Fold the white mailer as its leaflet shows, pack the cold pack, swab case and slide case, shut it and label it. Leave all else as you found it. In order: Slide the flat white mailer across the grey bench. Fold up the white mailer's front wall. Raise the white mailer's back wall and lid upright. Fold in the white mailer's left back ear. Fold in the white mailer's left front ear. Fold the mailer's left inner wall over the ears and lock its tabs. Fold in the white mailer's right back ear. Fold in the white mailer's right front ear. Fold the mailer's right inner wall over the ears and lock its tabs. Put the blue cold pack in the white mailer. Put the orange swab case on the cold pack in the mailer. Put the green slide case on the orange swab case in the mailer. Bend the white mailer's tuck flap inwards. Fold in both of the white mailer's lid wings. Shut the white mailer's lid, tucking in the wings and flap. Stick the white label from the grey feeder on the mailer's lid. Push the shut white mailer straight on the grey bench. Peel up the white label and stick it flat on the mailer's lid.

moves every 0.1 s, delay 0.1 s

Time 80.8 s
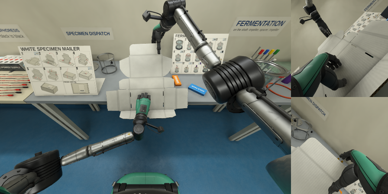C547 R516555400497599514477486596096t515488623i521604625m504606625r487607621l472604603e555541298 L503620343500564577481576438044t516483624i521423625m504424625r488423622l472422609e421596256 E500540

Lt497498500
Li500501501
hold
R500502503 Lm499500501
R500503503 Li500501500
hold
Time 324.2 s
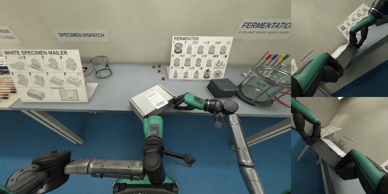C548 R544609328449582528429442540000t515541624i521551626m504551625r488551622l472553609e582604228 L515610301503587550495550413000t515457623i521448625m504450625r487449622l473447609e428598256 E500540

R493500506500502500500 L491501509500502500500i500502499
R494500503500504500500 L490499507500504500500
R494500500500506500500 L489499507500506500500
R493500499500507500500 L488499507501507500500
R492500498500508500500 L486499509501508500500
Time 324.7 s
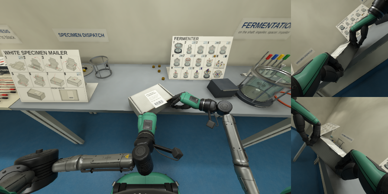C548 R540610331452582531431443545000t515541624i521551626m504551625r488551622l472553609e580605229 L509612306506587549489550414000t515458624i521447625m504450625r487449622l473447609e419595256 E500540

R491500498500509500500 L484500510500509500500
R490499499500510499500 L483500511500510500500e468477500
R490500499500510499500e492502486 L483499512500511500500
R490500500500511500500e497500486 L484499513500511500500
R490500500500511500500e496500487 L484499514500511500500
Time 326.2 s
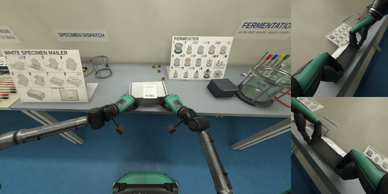C548 R526610333475582551464443574000t515541624i521551626m504551625r488551622l472553609e567607212 L488612327532587539446550432000t515458624i521447625m504450625r487449622l473448609e386563253 E500540

R497500501500504500500e494500499 L497499507
R498501501500502500500e499500499 L498500504500502500500
R499500500e501500500
Re501500500
L500500500
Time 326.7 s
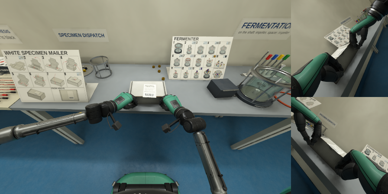C547 R525610333478582553469443576000t515541624i521551626m504551625r488551622l472553609e564607212 L486612330534587537442550435000t515458624i521447625m504450625r487449622l473447609e386560254 E500540

hold
Rt501503499 L500499499
R500498496t501498500i500502500m500505501r499505500l499504500e504499497 L500496494
R500497491t500489501i500511501m500513501r499512500l499509500e508498493 L500491490
R500496487t500484501i500516501m500516500r500515500l500517500e512497490 L500485490498502503500
R499494486501500500500t500486500i500515499m500514499r501509500e515496490 L501480494495504505500
R495493490503500501500i500509499m500508500r500508500l501509500e513496492 L501477500493505508500
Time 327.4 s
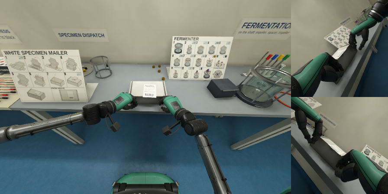C547 R525609330478582553469443576015t515532625i521560626m504562626r487562622l472563609e567607209 L486609327533588536441548435000t515458624i521447625m504450625r487449622l473447609e384557254 E500540

R492493495504499502500m500503500r500505500l500504500e509498495 L501476505491505509500
R490494500505498503500l500502500e507499500 L501476507490506510500
R489495503506498503500e506500503 L501476508490506510500
R489495505506499503500e505500505 L503478514491506509500
R490495505506499503500e505500506 L504482520493505507500
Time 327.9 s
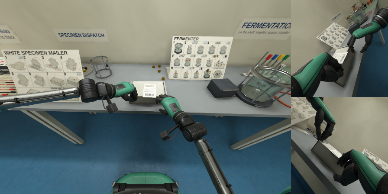C548 R521606328474578558469437571031t515524624i521569625m504570625r488570622l472572609e572606208 L486598328521595521430530435000t515458624i521447625m504450625r487449622l473447609e386539264 E500540

R489495505506498503500e502501506 L505489524495503504500
R489495505506498502500 L505497526
R489495505506498502500 L504500527
R489494505506498503500 L504501526
R489495505506498503500 L504504522
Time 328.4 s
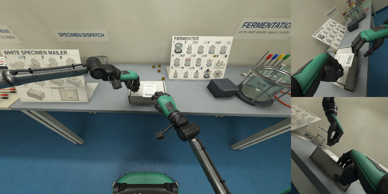C548 R514602331468568566471427562031t515524624i521569625m504570625r488570622l472572609e572606210 L487592342514599510424517438000t515458624i521447625m504450625r487449622l473447609e394534274 E500540

R490496505505499503500 L503508518
R490495504505499503500 L501511510
R491495504505499502500 L500512504e504502503
R493497503504499502500 L500511500
R496498502503499501500 L500509500
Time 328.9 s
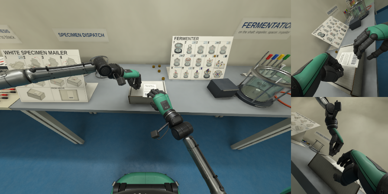C548 R508599334463560571473420553031t515524624i521569625m504570625r488570622l472572609e571607213 L488597350514599510424517438000t515458624i521447625m504450625r487449622l473447609e399536278 E500540

hold
L500501500
hold
hold
hold
hold
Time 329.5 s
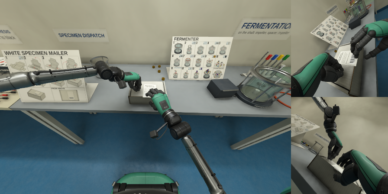C547 R507599335462557573473418551031t515524624i521569625m504570625r488570622l472572609e571607215 L488600350514598511424517438000t515458624i521447625m504450625r487449622l473447609e399537278 E500540

L500501500
L500503500
L500504500
L500504500
L500504500
L500503500
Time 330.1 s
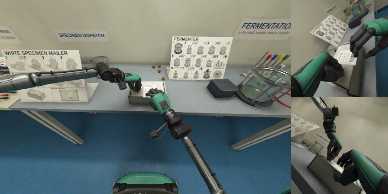C547 R507599335462557573473418551031t515524624i521569625m504570625r488570622l472572609e571607214 L488602350514598511424517437000t515458624i521447625m504450625r487449622l473447609e399538279 E500540

L500504500t500494498i500504499m500501499
Lt501489496i499507498m500503498
Lt501487495i499508497
Lm500503498
hold
Li500507497
Lt501489495
R500500503 L500504500t501490495
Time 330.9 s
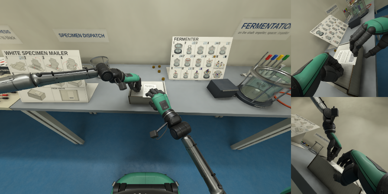C547 R507599335462557573473418551031t515524624i521569625m504570625r488570622l472572609e571607215 L488602350514598511424518437000t515455623i521447625m504450624r487449622l473447609e400538279 E500540

R500500505 Lt501494496i499505498m501502499
R500500506 L501504500t501491496i499506498m501503499
R500500506 L501504500t501491496
R500499506 Lt501490496m500503499
R500499506
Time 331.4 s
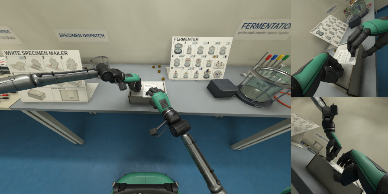C547 R507599337462557573473418551031t515524624i521569625m504570625r488570622l472572609e571607217 L488602350514598511424518437000t515456622i521447625m505451625r487449622l473447609e400538279 E500540

R500500505 Lt501489496i499507497
R500501505 L500505500
R500500506
R500499506 Lt502489496i499507497
R501499506
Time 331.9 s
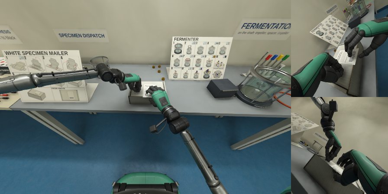C547 R507599340462557573473418551031t515524624i521569625m504570625r488570622l472572609e571608220 L488602350514598511424518438000t515455623i521447625m504451625r487449622l473447609e400538279 E500540

R501499505
R500497504
R500495502
R500494501
R500494501
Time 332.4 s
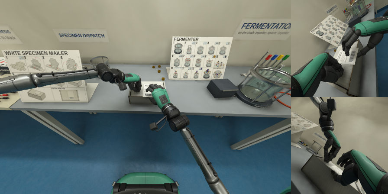C547 R507598342462557573473418551031t515523624i521569625m504570625r488570622l472572609e571608222 L488602350514598511424518438000t515455623i521447625m504451625r487449622l473447609e400538279 E500540

R500495502
R501495503
R501495504
R500496505t499503500
R500497506
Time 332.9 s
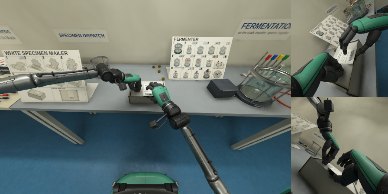C547 R507595343462558572473418551034t516520625i521569625m504570625r488570622l472572609e570608223 L488602350514598511424518438000t515455623i521447625m504451625r487449622l473447609e400538279 E500540

R500497505t499506499 L500504499
R500497504t499508499
Rt499508499 L500505499
Rt500503499
R500501500t500499500
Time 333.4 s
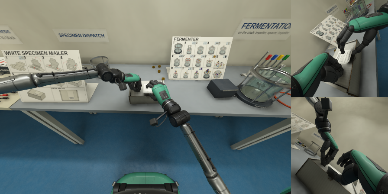C547 R507593344462558573473418551029t515525624i521569625m504570625r488570622l472572609e570608225 L488602350514598511424518438000t515455622i521447625m504451625r487449622l473447609e400538279 E500540

Rt500498500
hold
hold
R500501501t500499500
hold
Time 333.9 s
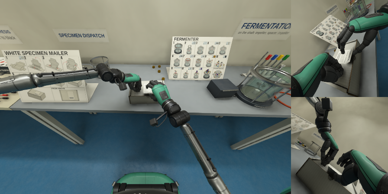C547 R507594344462557573473418551030t515524624i521569625m504570625r488570622l472572609e570608225 L488602350514598511424518438000t515455622i521447625m504451625r487449622l473447609e400538279 E500540

hold
hold
R501501501t500504500i500495500m500496500r500495500l500495500
hold
R501502501t500504500i500495500m500496500r500495500l500495500
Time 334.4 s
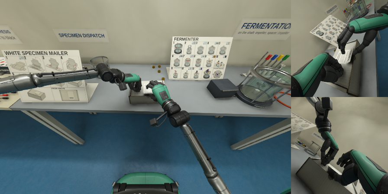C547 R507594344462557573473418551027t515526624i521567625m504568625r488568622l472570609e570608225 L488602350514598511424518438000t515455622i521447625m504451625r487449622l473447609e400538279 E500540

R500502501t500504500i500495500m500495500r500495500l500494500
R500502501i500495500r500495500
R501502501t500503500i500495500m500495500r500495500l500494500
R501502500t500503500i500495500m500495500r500495500l500494500
R501502500t500504500i500495500m500495500r500495500l500494500
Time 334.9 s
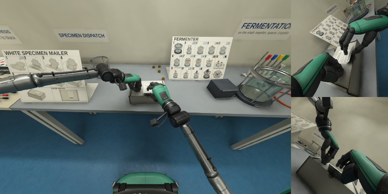C547 R508595345462557573473418551016t515530624i521560626m504562625r488561622l472562609e571608225 L488602350514598511424518438000t515455622i521447625m504451625r487449622l473447609e400538279 E500540

R500502500t500504500i500494500m500495500r500495500l500494500
R500502499t500504500i500494500m500495500r500495500l500495500
R501502499t500504500m500495500r500495500
R501502499t500504500m500495500
R501503499t500505500
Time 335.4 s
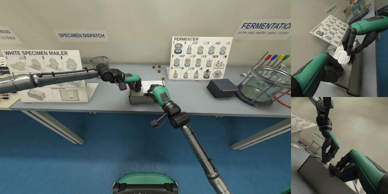C547 R508596344462557573473418551002t515536624i521552626m504553625r488552622l472553610e571608225 L488602350514598511424518438000t515455622i521447625m504450625r487449622l473447609e400538279 E500540

Rt500503499i499496498m500500499r500496500l500496500
Rt500507497i499493497m500500499r500496500
Rt501512495i499490496m500499498
Rt501513495m500498499
R500500500
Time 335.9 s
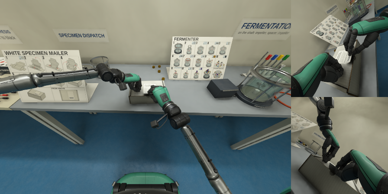C547 R508597344462557573473418551000t516539624i521551626m504550624r488547622l472549610e572608224 L488602350514598511424518438000t515455622i521447625m504451625r487449622l473447609e400538279 E500540

hold
Rt500511496i499490496
hold
hold
R500499501499500500500
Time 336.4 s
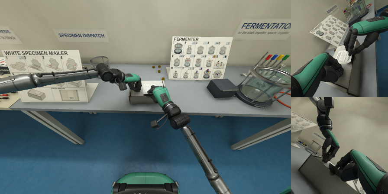C547 R508597344462557573473418551000t516539624i522551626m504549624r488547622l472549609e572608224 L488602350514598511424518438000t515455622i521447625m504451625r487449622l473447609e400538279 E500540

R501496501497500499500
R501495502496500498500i498492497m500497498
R501494503495500497500
R501494503495500497500
R500494502496500498500
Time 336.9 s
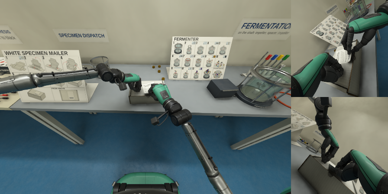C547 R509595344464563569471422556000t515539623i520550625m504551624r488547622l472549609e571608226 L488602350514598511424518438000t515455622i521447625m504451625r487449622l473447609e400538279 E500540

R500495502496500498500e504500510
R500495503496500498500e507499512
R500494503496500498500
R500494503497500498500
R500495503497500498500
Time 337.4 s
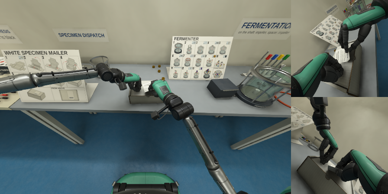C547 R509592345467569564468428561000t515539623i520550625m504551624r488547622l472549609e572607231 L488602350514598511424518438000t515455622i521447625m504451625r487449622l473447609e400538279 E500540

R500495503496500498500
R500494503496500499500
R500495503496500499500
R500495503497500498500
R499494503497500498500
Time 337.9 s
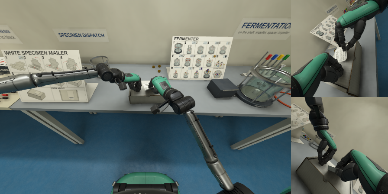C547 R509589346469574560466432566000t515539623i520550625m504551624r488547622l472549609e571607236 L488602350514598511424518438000t515455622i521447625m504451625r487449622l473447609e400538279 E500540

R499494503496500498500
R500495503496500498500
R500495503i500493497m501496498
R500495502498500499500
R500495502
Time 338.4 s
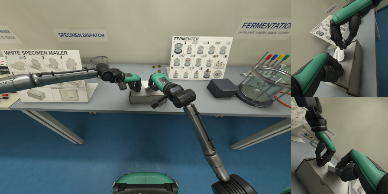C547 R509586348471578555464438570000t515539623i521550625m504551624r488547622l472549609e570606241 L488602350514598511424518438000t515455622i521447625m504451625r487449622l473447609e400538279 E500540

R500495503
R500496503
R500495503e507497507
R500495502e509496508
R501495502e504497506
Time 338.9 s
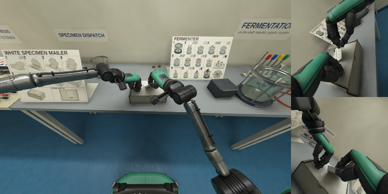C547 R509583349472579555464438570000t515539623i521550625m505551624r488547622l472549609e570605245 L488602350514598511424518438000t515455622i521447625m504451625r487449622l473447609e400538279 E500540

R500495502
R500494501t502510497i499494498m500495498
R500495501
R500495501
R500495500
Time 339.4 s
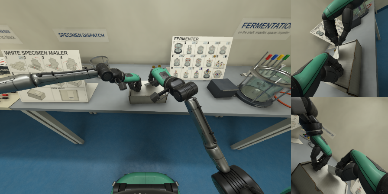C547 R509581349472579555464438570000t515539624i521550626m505550624r488547622l472549609e571604247 L488602350514598511424518438000t515455622i521447625m504450625r487449622l473447609e400538279 E500540

R500494500
R500495501
hold
hold
hold
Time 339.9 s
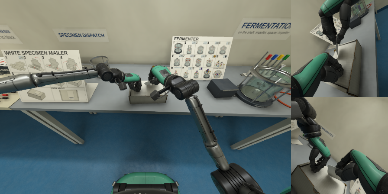C547 R509579349472579555464438570000t515539624i520550626m505550624r488547622l472549609e571603249 L488602350514598511424518438000t515455622i521447625m504451625r487449622l473447609e400538279 E500540

R500496500
R500493500
R500492501500500501500
R500493501501501503500
R501496502503503506500e502502494
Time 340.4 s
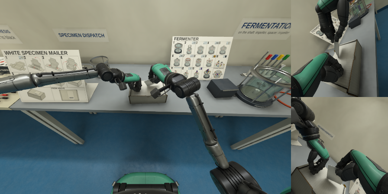C547 R509576349471578555465438570000t515539624i520550626m505550624r488547622l472549609e571603250 L488602350514598511424518438000t515455622i521447625m504451625r487449622l473447609e400538279 E500540

R502500502504505508500e505503489
R503503503506506511500
R502503504507507513500i500493497m500495497e493508479
R502504504507508514500e492507480
R502504504507507513500e490506480
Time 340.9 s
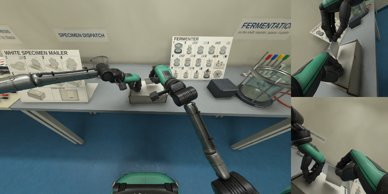C547 R510575351463566565485426566000t515539624i521550625m504550624r488547622l472549609e570605243 L488602350514598511424518438000t515455622i521447625m504450625r487449622l473447609e400538279 E500540

R502503503506506511500e489505483
R502502502505505509500e489504487
R501502502503504507500e492503491
R500501502502502504500
R500500501501501502500
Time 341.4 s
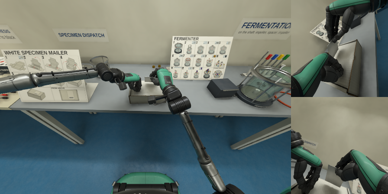C547 R510576352459553574505420560000t515539624i521550625m504550624r488547622l472549609e565608235 L488602350514598511424518438000t515455622i521447625m504451625r487449622l473447609e400538279 E500540

hold
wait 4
R500500501
hold
hold
Re504499502
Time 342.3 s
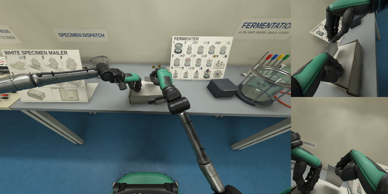C547 R510576353459552575506420559000t515539624i521550625m504550624r488547622l472549609e564608234 L488602350514598511424518438000t515455622i521447625m504451625r487449622l473447609e400538279 E500540

Re516497507
Re527494512
Re532491515
Re534488516
Rt501510497i499494498e534485518
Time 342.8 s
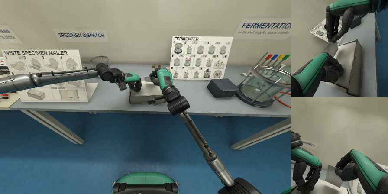C547 R510576353459552575506420559000t515539624i521550625m504550624r488547622l472549609e574606239 L488602350514598511424518438000t515455622i521447625m504451625r487449622l473447609e400538279 E500540

Re534483519
R501500501e533480520
R501500501500500500500e528480518 L500503499
R501501501502501500500e513491508 L499496498
R500503500504502501500e497503496 L499488498
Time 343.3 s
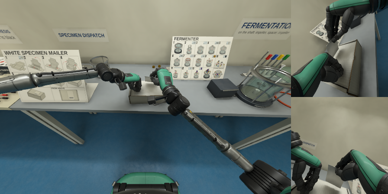C547 R510576353459551575506419558000t515539624i521551626m504549624r488547622l472549609e591596249 L488602350514598511424518438000t515455623i521447625m504450625r487449622l473447609e400538279 E500540

R498504499506503501500 L498480501500501500500
R498505498507503501500 L498477504500503500500
R499507498506502501500 L497480511500507500500
R500508499504502501500 L497482519500511500500
R500508500 L496483523500512500500
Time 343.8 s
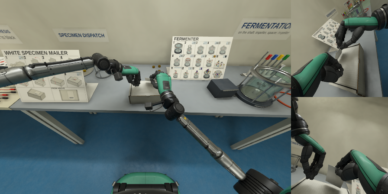C547 R510579353461542582510414549000t515539624i521551626m504549624r488547622l472549609e585601244 L487592354514598510419517443000t515455623i521447625m504450625r487449622l473447609e399536279 E500540

R500508500 L496484522500513500500
R500507500 L497488518500511500500t501494498i499506498m500502499
R500506499 L500492512501507500500t501500500i500502499m500501500
R500507496502500500500 L509498506501503500500i500502500m500501500e511498508
R500510492504500500500 L518503503500501500500t500499500m500500499
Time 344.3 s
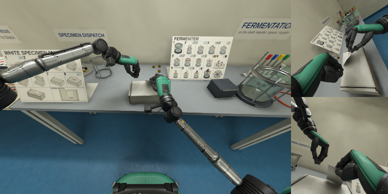C548 R510583352462541583511413548000t515539624i521551626m504549624r488547622l472549609e582603240 L486586363516598507411517459000t515456623i521447625m504450625r487449622l473447609e407539284 E500540

R500514490505500500500 L525505502m500500499
R500515490505500500500 L529505501
R500515492504500500500 L530506501i500502499m500501500
R500515493504500500500 L528507502
R500514494504500500500 L524510502
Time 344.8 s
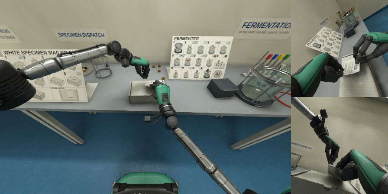C548 R510590348462534586511409541000t515539624i521551626m504549624r488547622l472549609e579605231 L501588364516599507410517459000t515457624i521447626m504450625r487449622l473447609e416539289 E500540

R500512495503500500500 L520513501e515502506
R500506497 L512513500
L505513500
Rt500509497 L501514500t501497500i499503499
L500512500
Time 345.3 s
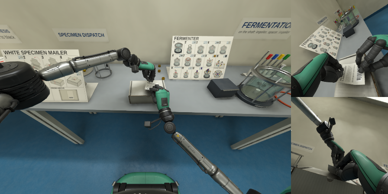C548 R510594346462531587511408538000t515539624i521551626m504549624r488547622l472549609e581604231 L508595364516599507410517459000t515457624i521447626m504450625r487449622l473447609e422541292 E500540

L500510500
L500508500t501498499
hold
Lt500498499i500503499
hold
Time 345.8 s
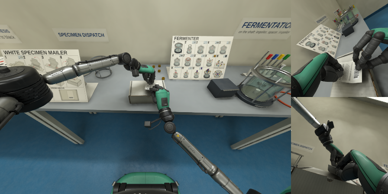C548 R510594346462531587511408538000t515539624i521551626m504549624r488547622l472549609e581604231 L508600364516598507410517459000t515457624i521446626m504450625r487449622l473447609e423544292 E500540

hold
L496493501
R500499500 L491487502
R500496501 L485484501
R500492503 L481485499500499500500
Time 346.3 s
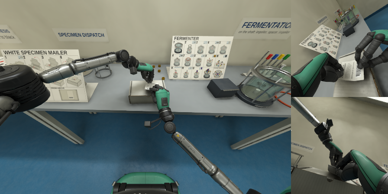C548 R510593346462531587511408538000t515539624i521551626m504549624r488547622l472549609e581604231 L505596365516598507410517459000t515457624i521446626m504450625r487449622l473447609e421543291 E500540

R500490503 L475488496e479491491
R500489503 L471492493500498500500
R500489504 L469494493500498500500
R500489504 L470495493499498500500
R500488505 L475496494499498500500
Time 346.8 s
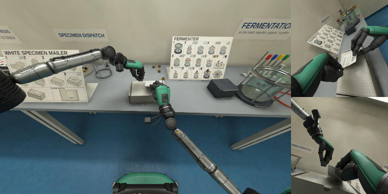C547 R510589348462531587511408538000t515539624i521551626m504549624r488547622l472549609e580605232 L491592362516598508412518456000t515457624i521446626m504450625r487449622l473447609e410540286 E500540

R501488506 L481497495
R501488506e493502503 L490498497
R501488506e493502503
R501489506499499500500e495501504
R500488505497498501500e498500506
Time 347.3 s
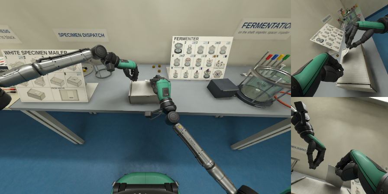C548 R511583351462531587511408538000t515539624i521551626m504549624r488547622l472549609e576606234 L484590360516598507412518455000t515457624i521446626m504450625r487449622l473447609e404540282 E500540

R500488505496497502500e505497510 L500500500
R499489505495497501500e511494514
R499491503495497501500e513493514
R499494502496498501500
R499497501498499500500
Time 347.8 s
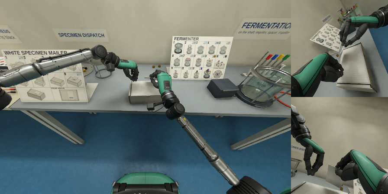C548 R510577354457537582511412546000t515539624i521551626m504549624r488547622l472549609e580604239 L484590361516598507412517455000t515457624i521446626m504450625r487449622l473447609e404540282 E500540

R500499500
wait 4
R500499499
hold
hold
hold
